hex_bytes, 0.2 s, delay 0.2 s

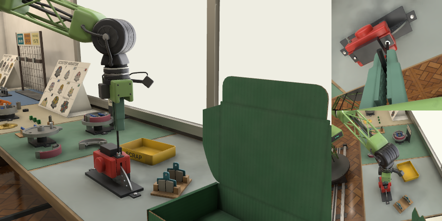R -125 242 861, 0 100 0, 43 0 -90, 4. Base. Camera 395, 0 21 98, 100 2 0

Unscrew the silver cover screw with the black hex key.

8017ED8017FA7FD432FFF800800800
